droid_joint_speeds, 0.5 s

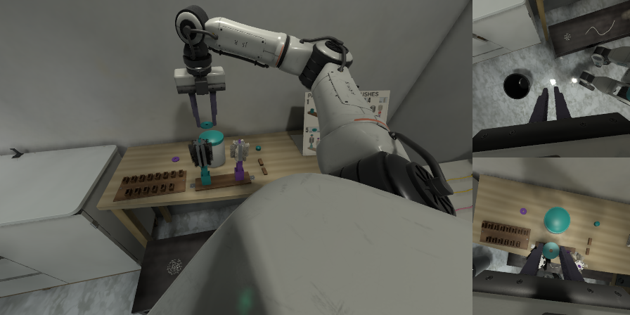R joints 122 65 -106 93 -86 100 69, 477 -432 259, 12 -13 -98, -70 -72 1, 42. L joints 121 57 -101 103 -69 95 -7, 441 268 267, 6 -8 -100, -81 -59 0, 15. Torso joints 265. Base. Head -57 40. Camera 117 -71 523, 42 -64 -65, -84 -55 0

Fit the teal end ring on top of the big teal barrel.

[-0.08, -0.12, 0.02, 0.02, 0.01, -0.08, 0.05, 0.75, 0.00, 0.00, 0.00, 0.00, 0.00, 0.00, 0.00, 0.88, 0.000, 0.000, 0.000, 0.000, 0.00, 0.00]
